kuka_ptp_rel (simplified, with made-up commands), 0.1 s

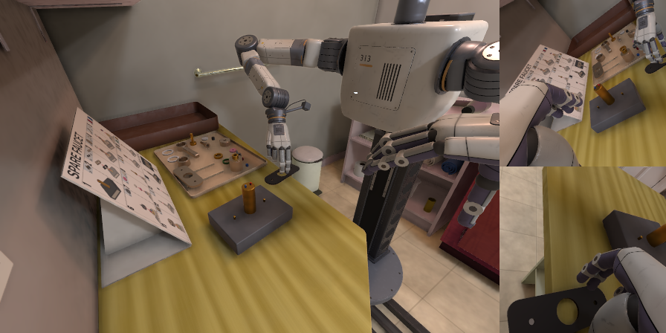R joints 98 60 -124 138 51 -36 34, 363 -126 891, 0 0 -100, 51 86 -1, 66, tips 15 7 125, 24 88 126, 6 87 125, -10 40 67, -21 39 60. L joints 57 74 -36 99 128 -78 -51, 480 310 1118, 8 -30 -95, -24 92 -31, 96, tips 15 12 123, 21 -106 124, 4 -106 125, -13 -107 122, -28 -104 102. Torso joints 690. Base. Camera 781 407 1314, -40 -74 -54, -86 51 -6

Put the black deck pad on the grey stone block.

R: PTP_REL {A1 -0.35, A2 0.28, A3 0.92, A4 -0.95, A5 7.00, A6 0.56, A7 -9.57}
R: GRIP(65.7)
L: PTP_REL {A1 0.08, A2 -0.06, A3 -0.01, A4 -0.03, A5 -0.04, A6 -0.05, A7 0.07}
